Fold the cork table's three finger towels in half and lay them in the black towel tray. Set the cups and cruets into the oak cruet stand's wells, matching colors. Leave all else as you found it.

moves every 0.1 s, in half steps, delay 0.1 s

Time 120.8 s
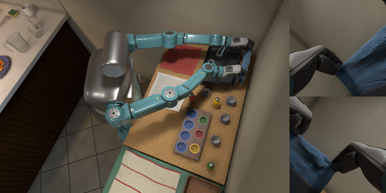C561 R591758402565576499575436483000t515536625i522551626m506551624e484727361 L610758446565576499425564517000t517457623i523442626m505444625e490731465

hold
hold
hold
hold
hold
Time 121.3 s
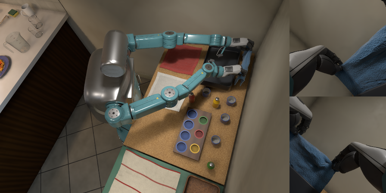C561 R591758402565576499575436483000t515536625i522551626m506551624e484727362 L610758446565576499425564517000t517457623i523442626m505444625e490731465

hold
hold
hold
hold
hold
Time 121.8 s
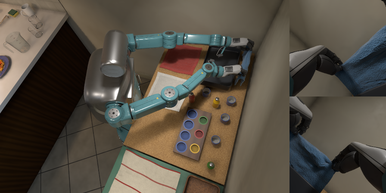C561 R591758402565576499575436483000t515536625i522551626m506551624e484727362 L610758446565576499425564517000t517457623i523442626m505444625e490731465

hold
hold
hold
hold
hold
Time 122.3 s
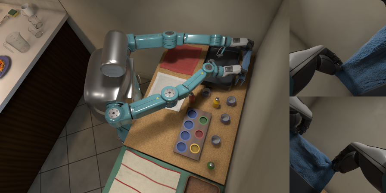C561 R591758402565576499575436483000t515536625i522551626m506551624e484727362 L610758446565576499425564517000t517457623i523442626m505444625e490731465

hold
hold
hold
hold
hold
hold
